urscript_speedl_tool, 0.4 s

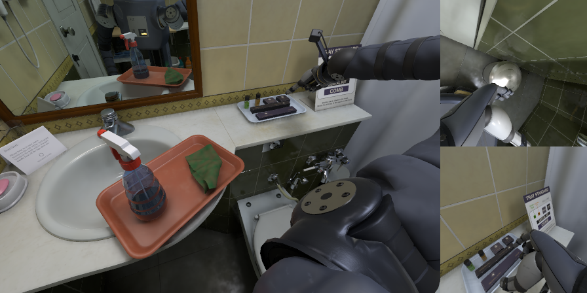R 266 305 642, -49 76 43, 65 0 76, 47, tips 15 4 124, 15 89 126, 6 44 74, -10 40 66, -21 39 60. L -321 803 -100, 3 20 98, 48 -86 16, 96, tips 15 12 123, 21 -106 124, 4 -106 125, -13 -107 122, -28 -104 102. Base. Head -44 43. Camera 1286, 0 68 73, 100 0 0

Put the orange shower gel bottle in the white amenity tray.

speedl(in_tool([-0.001, -0.001, -0.007, 0.00, -0.01, 0.01]), a=5) # right
rq_move(131) # right
set_thumb([0.000, 0.000, 0.000]) # right
set_index([0.000, 0.000, 0.000]) # right
set_middle([0.000, 0.000, 0.000]) # right
set_ring([0.000, 0.000, 0.000]) # right
set_little([0.000, 0.000, 0.000]) # right
speedl(in_tool([0.000, 0.000, 0.000, 0.00, 0.00, 0.00]), a=5) # left
rq_move(0) # left
set_thumb([0.000, 0.000, 0.000]) # left
set_index([0.000, 0.000, 0.000]) # left
set_middle([0.000, 0.000, 0.000]) # left
set_ring([0.000, 0.000, 0.000]) # left
set_little([0.000, 0.000, 0.000]) # left
set_base([0.000, 0.000, 0.000])
set_head([0.00, 0.00])
